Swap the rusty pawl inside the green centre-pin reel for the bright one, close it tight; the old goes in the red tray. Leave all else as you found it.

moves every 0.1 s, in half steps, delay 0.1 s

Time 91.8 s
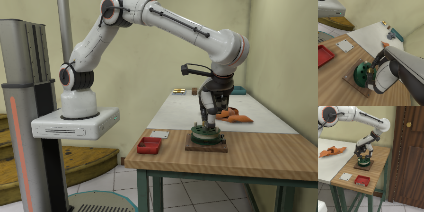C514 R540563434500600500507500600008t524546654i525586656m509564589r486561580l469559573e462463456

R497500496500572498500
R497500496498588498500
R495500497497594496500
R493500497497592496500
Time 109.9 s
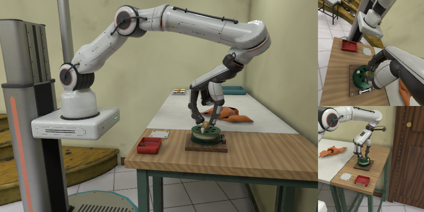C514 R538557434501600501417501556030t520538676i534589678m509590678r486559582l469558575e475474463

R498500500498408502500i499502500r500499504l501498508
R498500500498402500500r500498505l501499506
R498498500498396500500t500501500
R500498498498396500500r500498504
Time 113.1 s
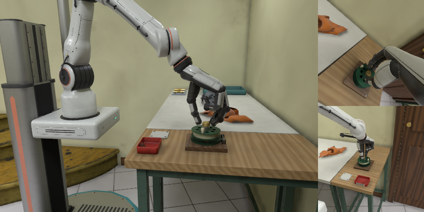C514 R539557434501600499600499502028t521541676i533591678m509591678r486557594l469556585e432439478

R498498500502438500500
R498500500502432500500
R498500500502436502500
R496500499502446502500
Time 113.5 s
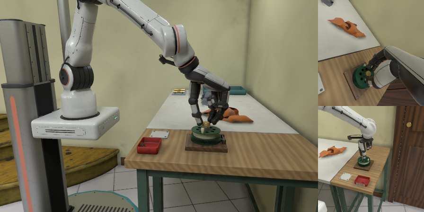C514 R539557434502600499587499549028t521541676i533591678m509591678r486557594l469556585e439444470

R496502499502468502500
hold
R496500501502498502500
hold
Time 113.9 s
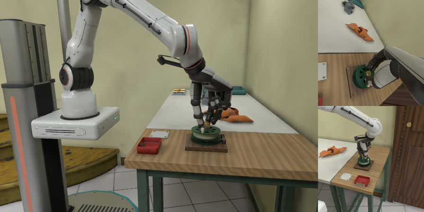C514 R539557434501600500579499561028t521541676i533591678m509591678r486557594l469556585e442446467

hold
R498506500t500502500i500497500m500497500
R500512500t500504500i500495500m500495500
R500510500500502500500t500504500
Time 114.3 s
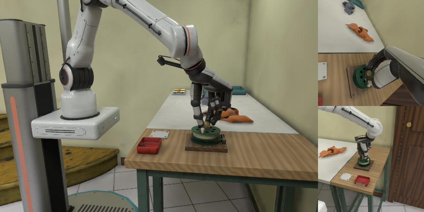C514 R539558434501600501579499561024t521543676i533589678m509588678r486557594l469556585e443447466

R498504500t500504500i500495500m500495500
R498500500498504500500t500499500i500495500m500495500
Ri500495500m500495500
R498498502500502500500i500498500m500495500
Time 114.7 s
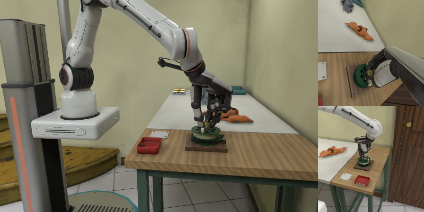C514 R539559434501600500581499559019t521543677i533583678m509583678r486557594l469556585e443446466

R498498500500504500500t501512497i499496498m500496497r500501499l501500498
R498498500500506500500t502524493i498491496m499491495r500500496l501501496
R496498501500512500500t503532489i498486494m499487492r500500496
R498498500500530500500t503527491i498488495m499488494r500500496l501501496
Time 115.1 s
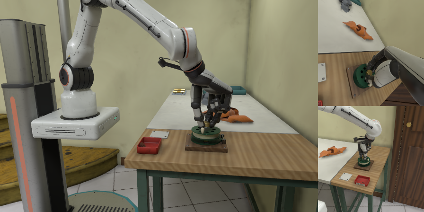C514 R539559434500600500584500555014t520546676i533582677m508582677r486557590l470556581e442446467

R498498500500550498500t503521494i498490497m500490496r500500496l501501497
R498498500498562498500m500491496r500500496l501501497
R498498500498566500500t504524492i498489496m500489495r500501496l500501497
R498498500498564500500t504527491i498487495m499488494r499501496l500500497
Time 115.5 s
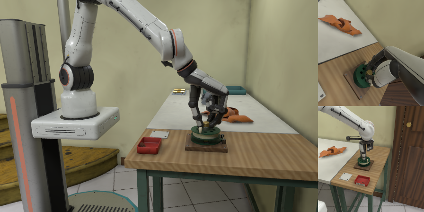C514 R539559434500600501599500514014t521546676i534582678m509582677r486557586l470558578e435441474

R498498500498554498500t504528490i497486495m499487494r499501496l500501497
R496498501498544498500r499501496l500501497
R498498500498538500500t504528490i497486495l500501497
R498498500498530500500
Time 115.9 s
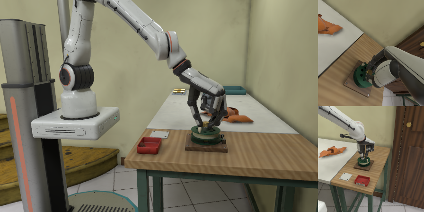C514 R539559434501600501597499477014t521547676i533582678m508582677r486558581l469559574e430438480

R498498500498524500500r500502498
R498498500498522500500
R498498500498520500500
R498498500498520500500
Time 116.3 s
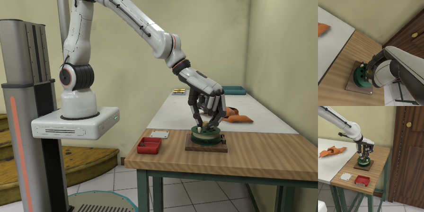C514 R539559434501600500592499460013t521547676i534582678m508582677r486560580l469559573e429438482

R498498498500520502500
R498498498500520502500
R498498500500520500500
R498500500500522500500t503525492i497487495m500489495r499502499
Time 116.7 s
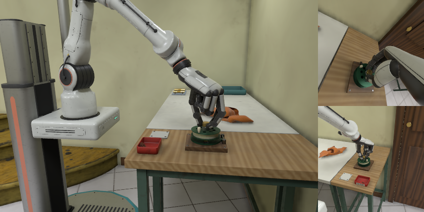C514 R539559434501600500585499447013t521547676i534582678m508582677r486560580l469559573e429438484

R498500500498526502500t504528490i497485494m500487494
R498500500498532502500
R498500500500540500500
R496500501500552500500
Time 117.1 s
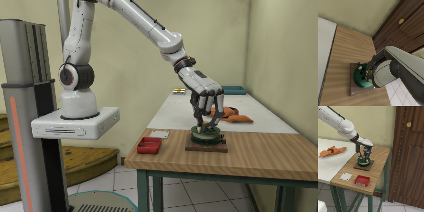C514 R539559434501600500569499428013t521547676i534582678m509582677r485561579l469559572e431438485

R496500499498566502500
R498500498498578502500
R498500498500586502500
R496500499500590502500
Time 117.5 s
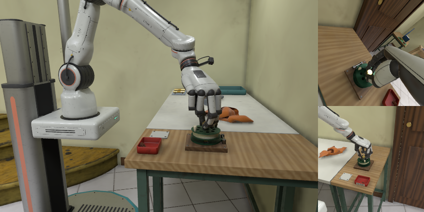C514 R539559434502600500519500402014t521546676i534582677m509581677r485561579l469559572e440441486

R496500499501594504500
R496500499501594504500
R496500499501596504500
R496498499502598502500
